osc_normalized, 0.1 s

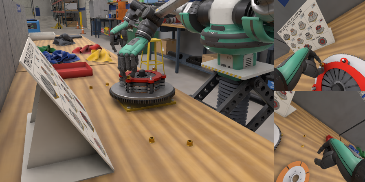R 450 -292 161, -1 1 -100, 99 -16 -1, 10, tips 15 29 125, 15 64 125, 7 44 75, -10 40 67, -22 39 60. L 519 42 121, -1 0 -100, -95 -31 1, 9, tips 15 -30 125, 15 -64 125, 6 -43 70, -10 -41 61, -22 -40 55. Base. Camera 796 820 342, -35 -88 -32, -93 37 -1

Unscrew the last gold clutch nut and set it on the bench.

[0.000, 0.000, 0.000, 0.000, 0.000, 0.000, 0.80, 0.000, 0.000, 0.000, 0.000, 0.000, 0.000, 0.000, 0.000, 0.000, 0.000, 0.000, 0.000, 0.000, 0.000, 0.000, -0.005, -0.001, -0.005, -0.006, -0.001, -0.287, 0.82, 0.000, 0.000, 0.000, 0.000, 0.000, 0.000, 0.000, 0.001, 0.010, 0.000, 0.000, 0.000, 0.001, 0.002, 0.007, 0.000, 0.000, 0.000]
